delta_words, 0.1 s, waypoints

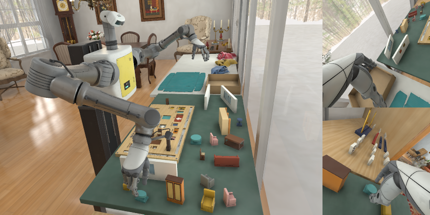R -111 543 564, 0 100 0, -45 0 -89, 23, tips 14 23 134, 16 78 135, 7 47 80, -11 44 71. L 258 359 1653, 0 100 0, -71 0 70, 104, tips 9 10 133, 25 -112 135, 7 -113 135, -11 -113 131. Base. Camera 596, -3 41 91, 100 8 0

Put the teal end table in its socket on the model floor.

R left 1 down 3 near 2 tipaway 0 close 1t500500500i500499500m500500500r500500499 L right 0 ccw 1t500500500 B500500500
